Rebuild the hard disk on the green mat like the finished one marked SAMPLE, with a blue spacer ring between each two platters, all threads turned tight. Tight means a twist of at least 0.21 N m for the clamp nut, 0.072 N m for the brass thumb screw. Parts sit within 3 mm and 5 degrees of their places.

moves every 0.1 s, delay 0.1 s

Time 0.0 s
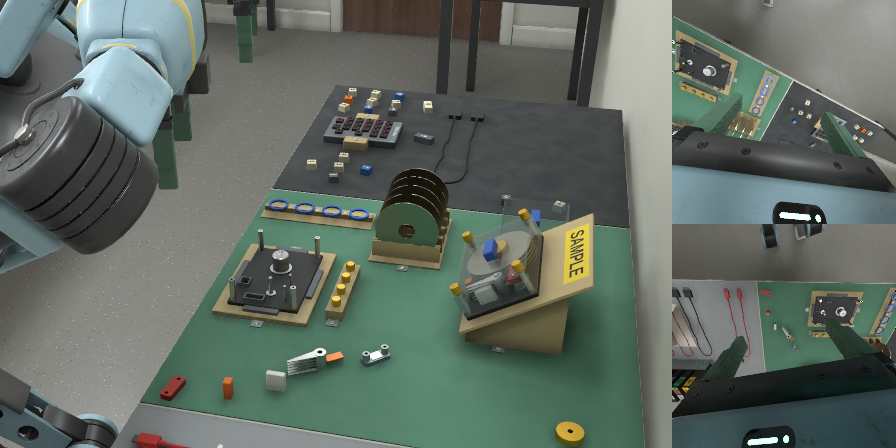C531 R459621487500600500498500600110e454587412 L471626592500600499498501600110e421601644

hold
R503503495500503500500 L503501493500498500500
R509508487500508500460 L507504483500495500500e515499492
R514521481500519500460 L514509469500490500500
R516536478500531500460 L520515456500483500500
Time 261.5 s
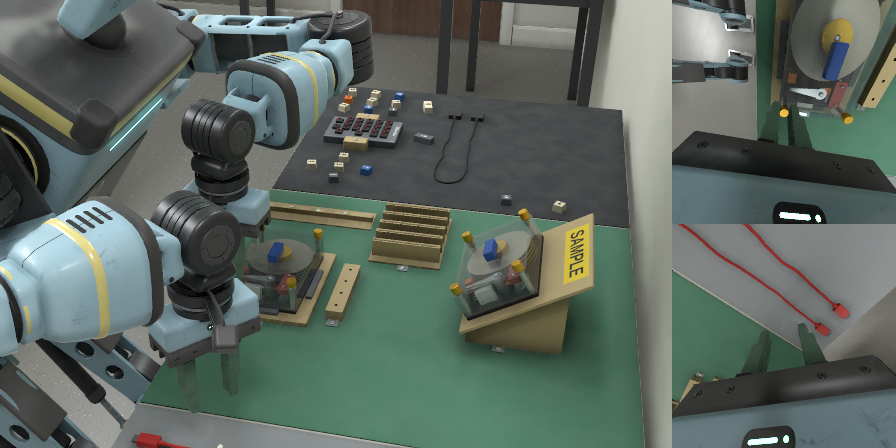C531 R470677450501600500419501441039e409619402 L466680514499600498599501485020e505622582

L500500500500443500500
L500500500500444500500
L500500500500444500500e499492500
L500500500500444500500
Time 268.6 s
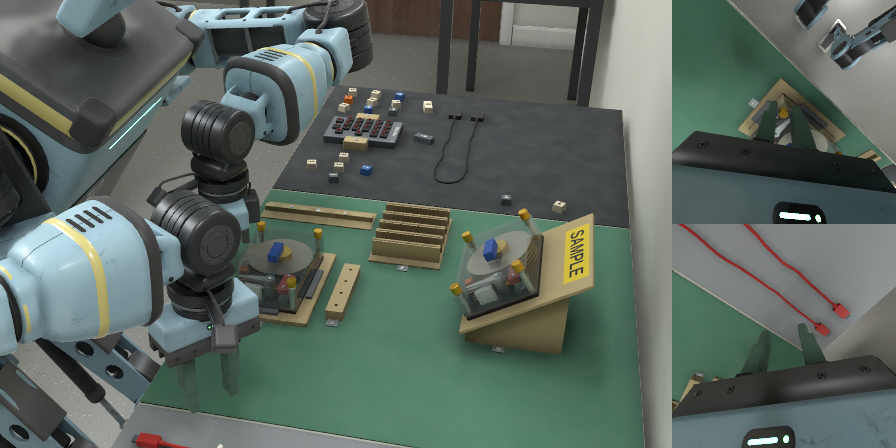C531 R470677450501600500419501441039e409619402 L466680514498600498454501589020e505617582

L501500500500442500500
L500500500500442500500e498490500
L500500500500443500500
L500500500500443500500
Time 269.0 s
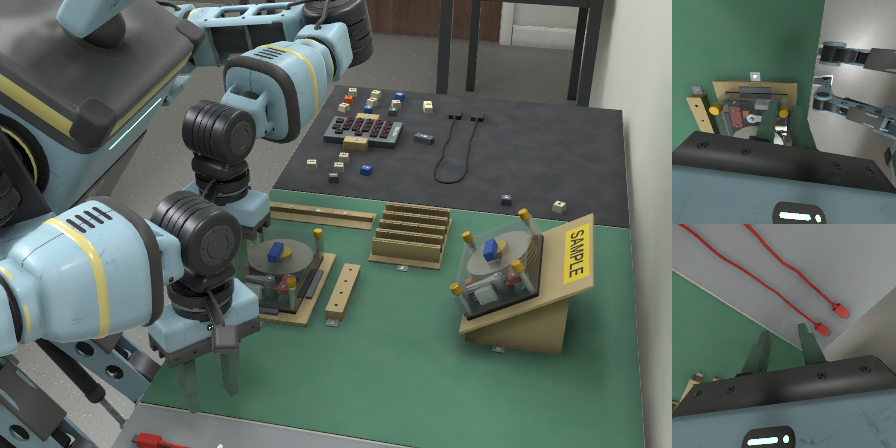C531 R470678450501600500419501441039e409619402 L466680514498600498402498521020e504613582

L500500500500443500500
L500500500500442500500
L500500500500450500481
L500500500500491500500
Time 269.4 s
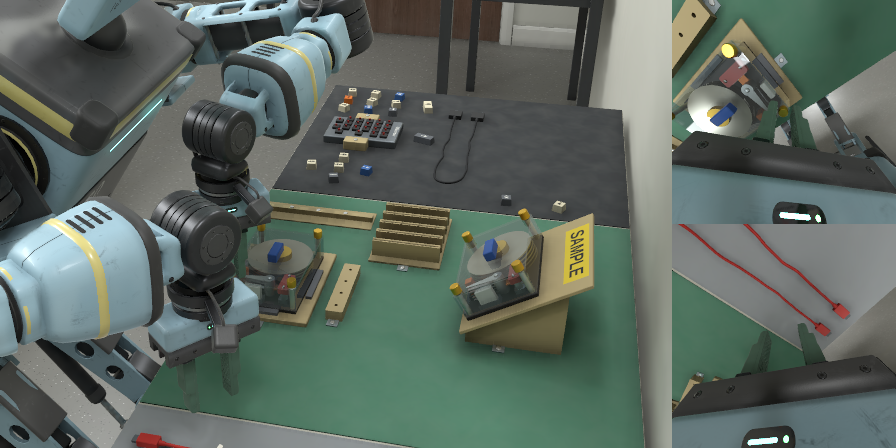C531 R470677450501600500419501441039e409619402 L466680514498600498420497440019e503611582

L500500500500534500500e500502499
L499500500500553500500
L499500500500556500500
L499500500500557500500
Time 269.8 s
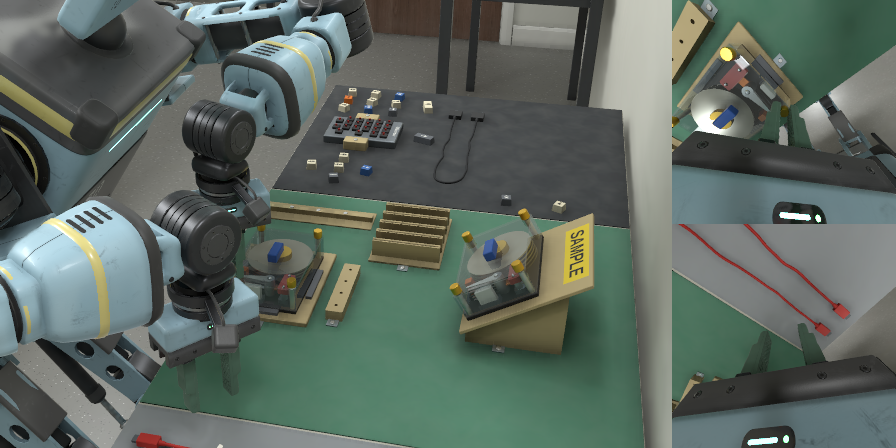C531 R470677450501600500419501441039e409619402 L466680514498600498402498482012e504613582

L499500500500557500500
L499500500500556500500e501505500
L499500500500556501500
L499500500501557501500
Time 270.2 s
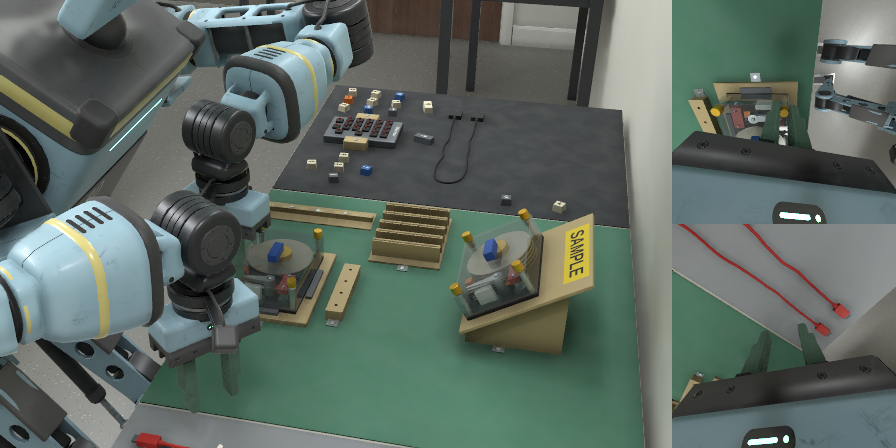C531 R470677450501600500419501441039e409619402 L467680514498600498422500563012e505616583

L499500500501557500500
L498500500500556500500e500505498
L498500500500556500500
L498500500500556501500
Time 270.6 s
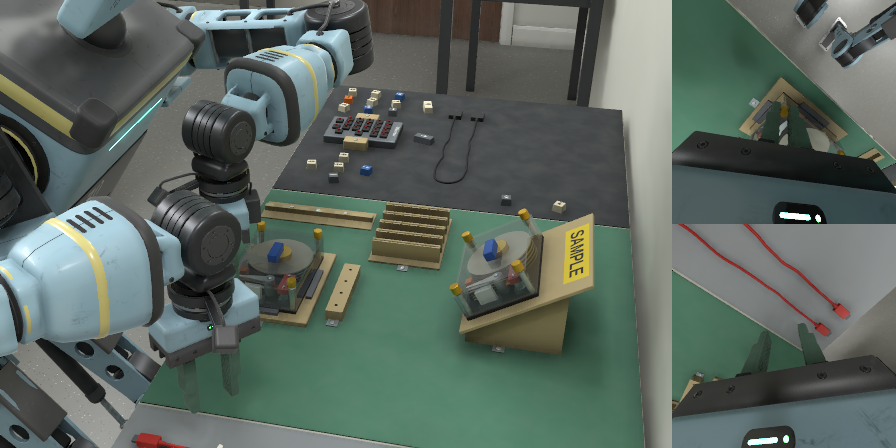C531 R470678450501600500419501441039e409620402 L467680514499600498497502600012e505619582

L498500500501557501500e500503499
L498500500501557500500
L498500500500556500500
L498500500500556501500
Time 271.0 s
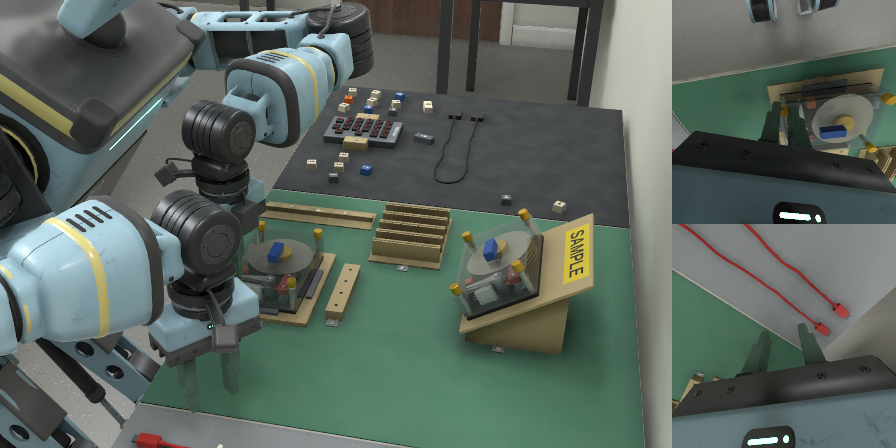C531 R470677450501600500419501441039e409619402 L466680514499600498573502568012e505621582

L499500499500553501500
L499500499500534500500
hold
hold
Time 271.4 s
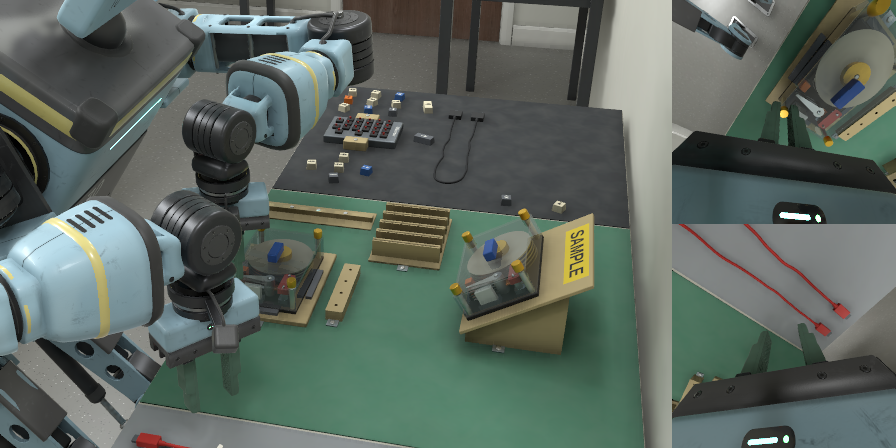C531 R470677450501600500419501441039e409619402 L467680514499600498599502514012e505622582

hold
L499500499500524500500e500498500
L499500499500545500500
L498500500500533500500
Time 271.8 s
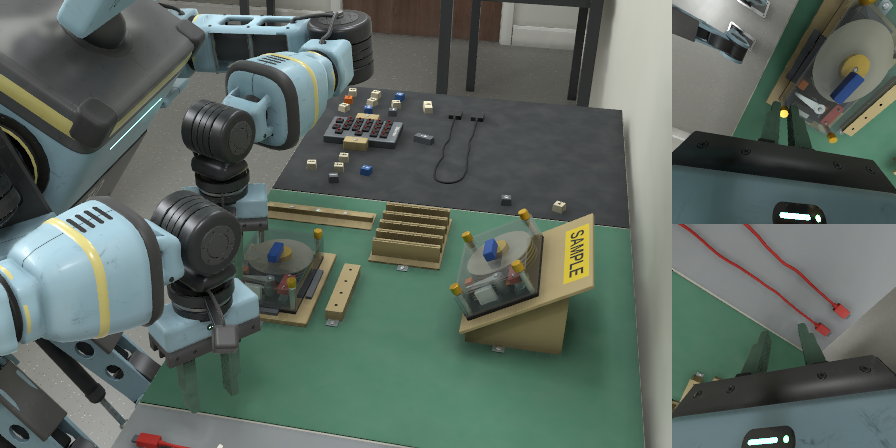C531 R470677450501600500419501441039e409619402 L467680514499600498599501489012e505622582

hold
L499500500500502501500
hold
hold
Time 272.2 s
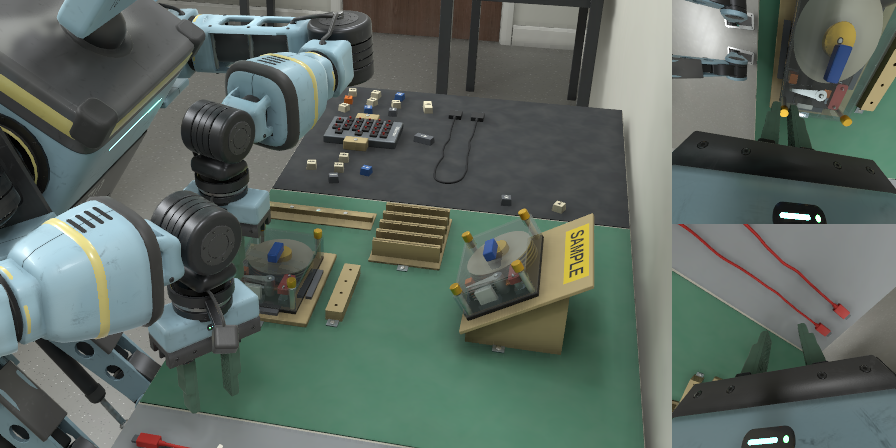C531 R470677450501600500419501441039e409619402 L467680514498600498595501470012e505623583

L499500500500476500510
L499500500500451500508
L499500500500442500500
L500500500500443500500e499494499
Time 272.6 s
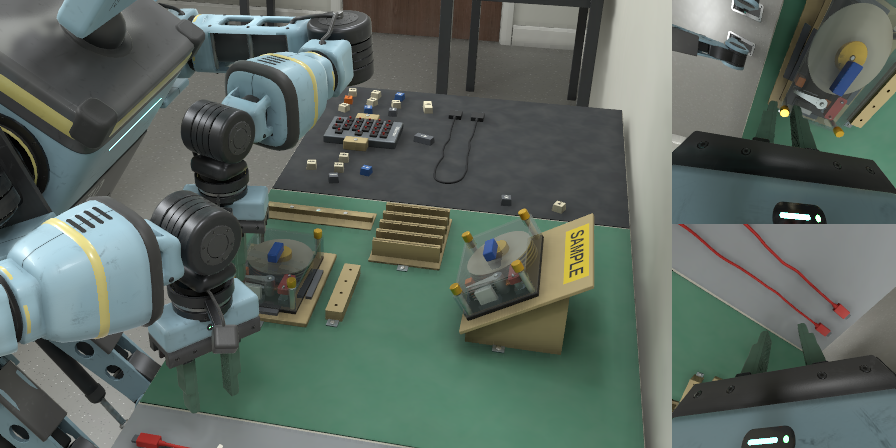C531 R470677450501600500419501441039e409619402 L466680514499600498599502517020e505622582

L500500500500443500500
L500500500500443500500
L500500500500443500500
L500500500500450500480e500495501
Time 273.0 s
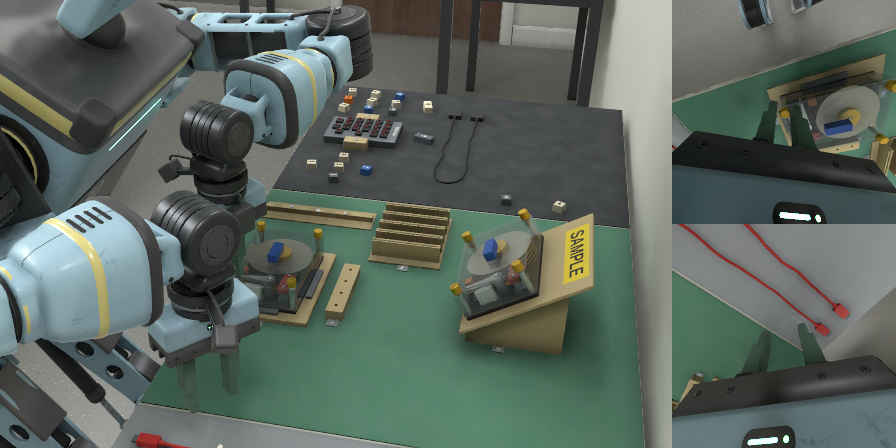C531 R470677450501600500419501441039e409619402 L466680514498600499551502586020e505620582

L500500500500490500500
L500500500500528500500
L500500500499528500500
L500500499500512500500
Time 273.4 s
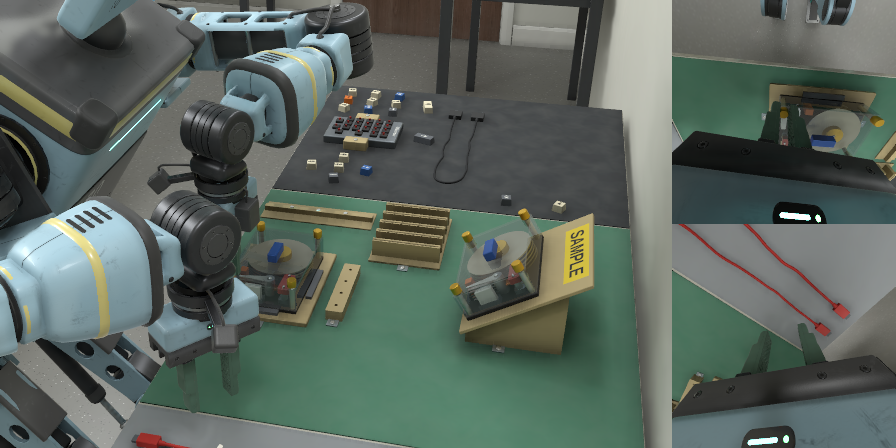C531 R470677450501600500419501441039e409619402 L466680514499600499547502588012e505620582

hold
hold
hold
hold
L500500499500524501500e501500502
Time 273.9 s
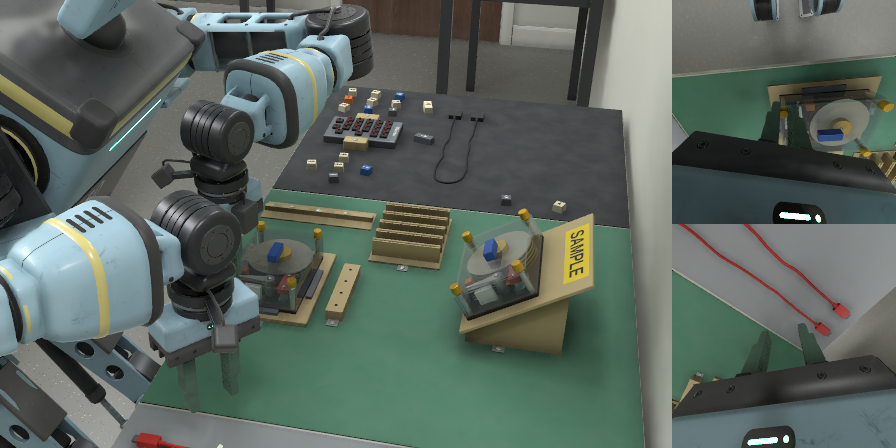C531 R470677450501600500419501441039e409619402 L466680514499600499552502586012e505620582

L500500499500547501500
L500500499500555500500
L499500499500552500500
L499500499500533500500
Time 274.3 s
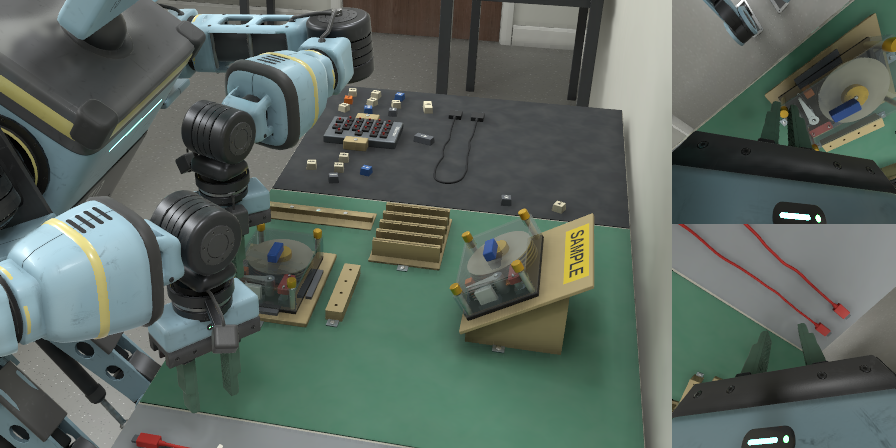C531 R470677450501600500419501441039e409619402 L467680514499600499596502529012e505622582

hold
hold
hold
L499500500499525501500e500500501
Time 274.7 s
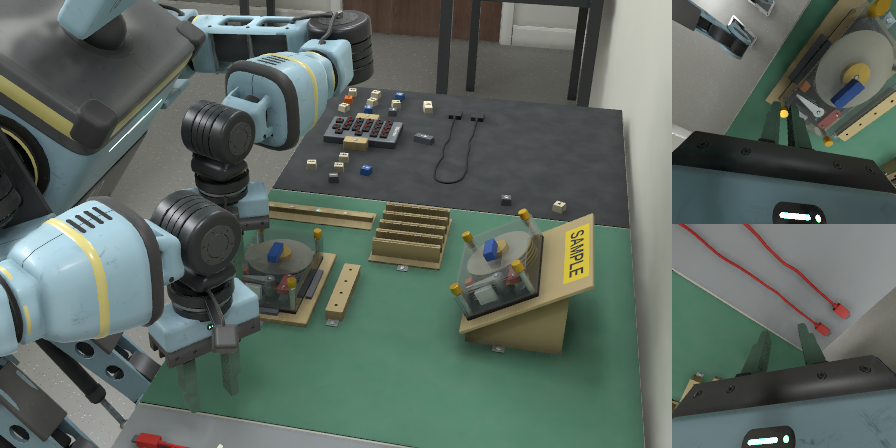C531 R470677450501600500419501441039e409619402 L467680514499600499598501519012e505622582

L499500500500545501500
L499500500500533500500
L498500499500512500500
hold
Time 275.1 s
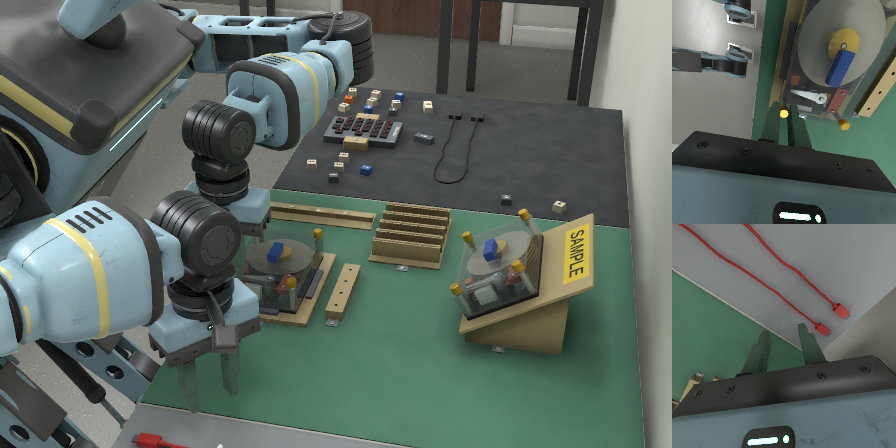C531 R470677450501600500419501441039e409619402 L467680514499600498597501476012e505623582

hold
L500500500500500500500
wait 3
L499500500500500500510
L499500500500500500508
L499501500
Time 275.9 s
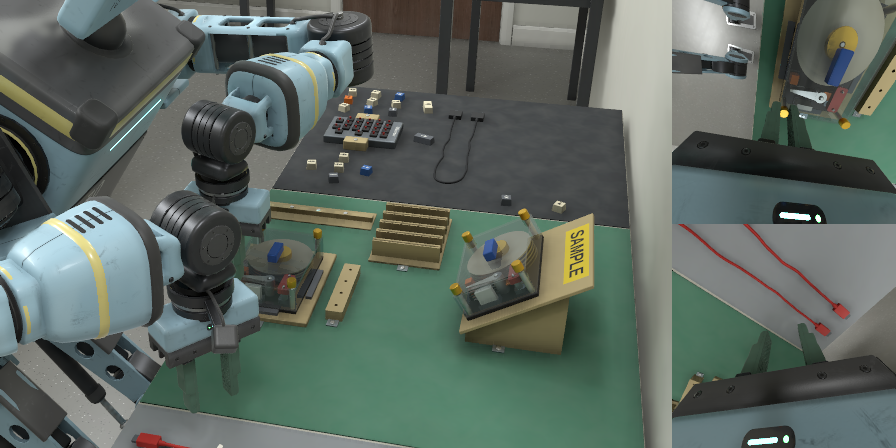C531 R470677450501600500419501441039e409619402 L466680514499600499597501475021e505623582

hold
hold
hold
L500491500
L501482503500499500500
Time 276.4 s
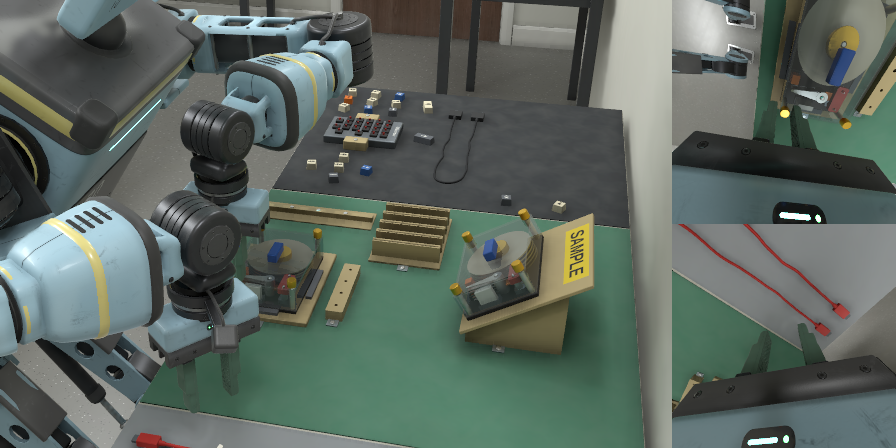C531 R470677450501600500419501441039e409619402 L466679514499600499597501475020e505622582

L507480516500494500500
L514484531500489500500
L521489545500484500500
L524495552500479501500
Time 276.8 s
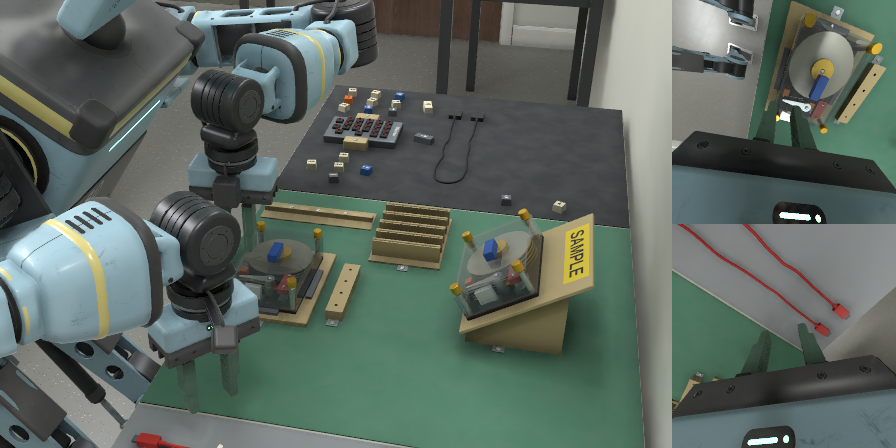C531 R470677450501600500419501441039e409619402 L472672527499600498600501491020e508619596

L525499555500475500500e503499567
L524502555500473500500e496499566
L524503555501472500500e491502566
L525505555501471500500e485504566
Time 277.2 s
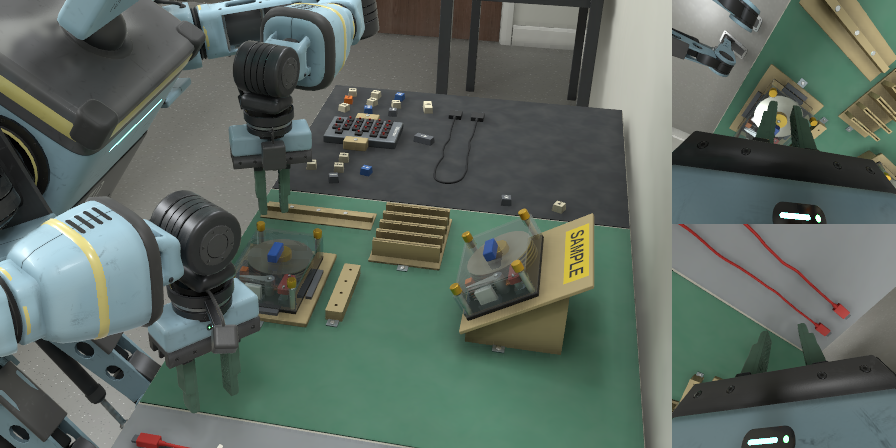C531 R470677450501600500419501441039e409619402 L483672551500600498595501530020e506619626

L526506555500470500500
L525505555500471500500
L525506555501473500500
L525506554501476500500
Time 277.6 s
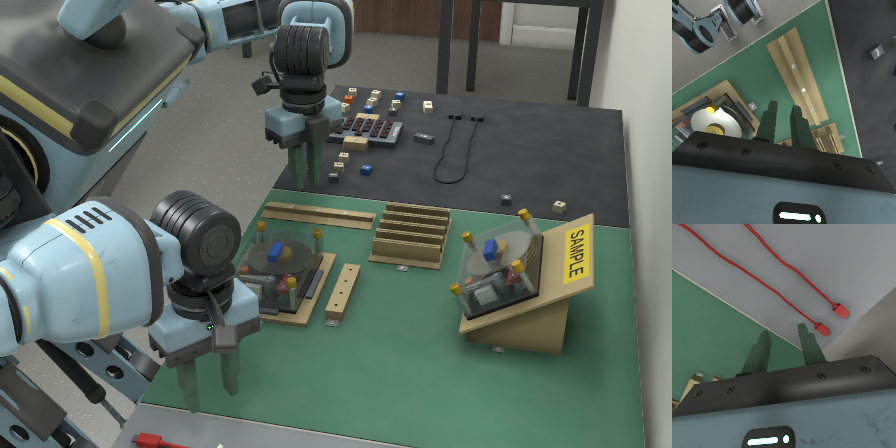C531 R470677450501600500419501441039e409619402 L494675576500600498573501568020e494623654

L523506551501480500500e465505544
L520505545500484500500e467503535
L515503533500489500500
L510502522501494500500
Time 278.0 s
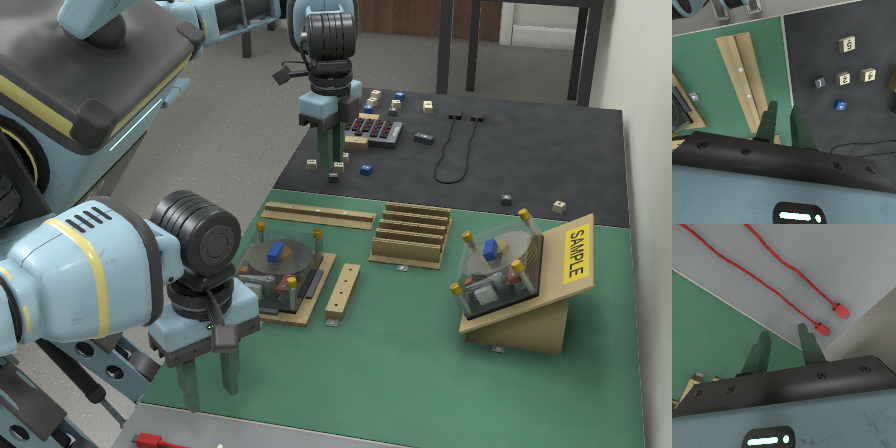C531 R470677450501600500419501441039e409619402 L503677596500600499554501584020e480625670

L506500510
hold
L500500500
hold
hold
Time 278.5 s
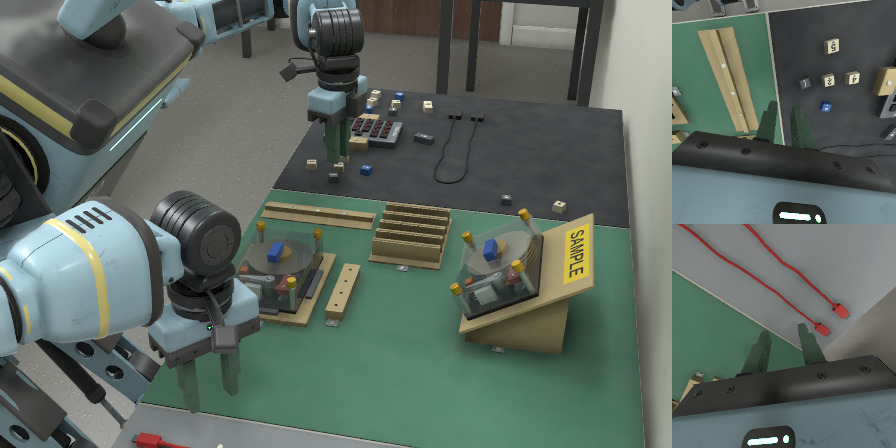C531 R470677450501600500419501441039e409619402 L504677598500600500552500585020e478626671

L500500500500499500500
hold
hold
hold
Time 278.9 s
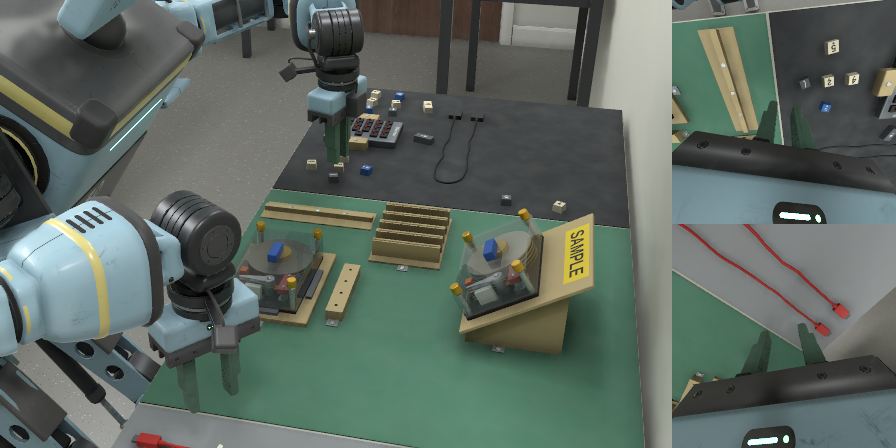C531 R470677450501600500419501441039e409619402 L504677598500600500551500586020e478626671

hold
hold
hold
hold
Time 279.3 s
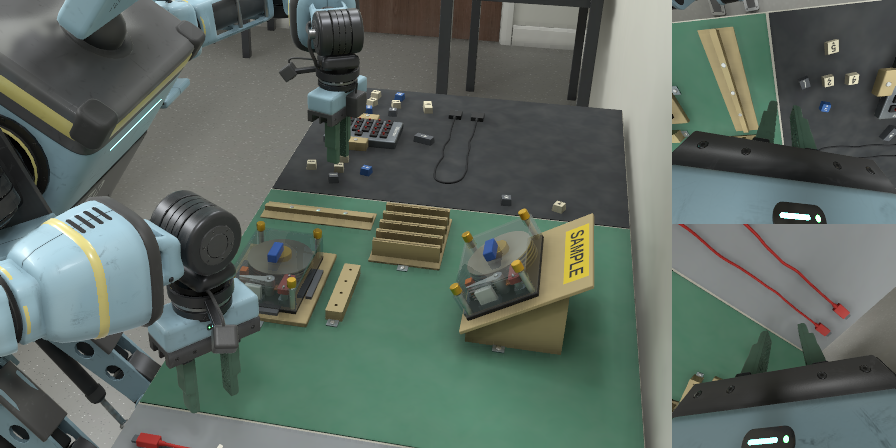C531 R470677450501600500419501441039e409619402 L504677598500600500551500586020e478626671

hold
hold
hold
hold
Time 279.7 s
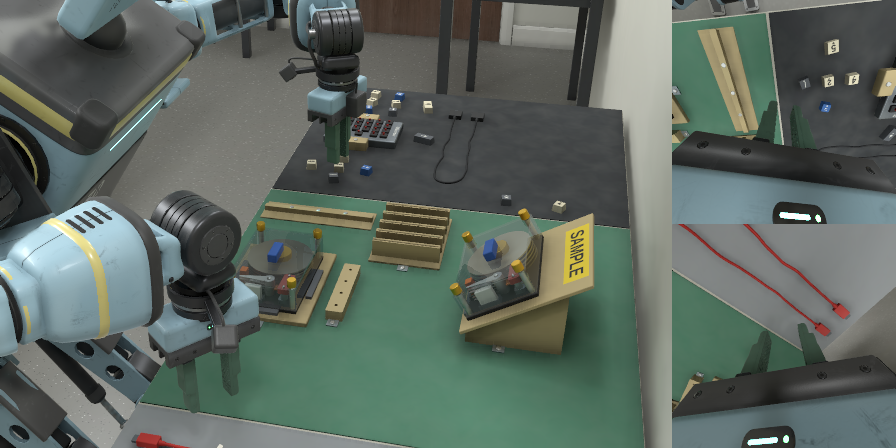C531 R470677450501600500419501441039e409619402 L504677598500600500551500586020e478626671

done
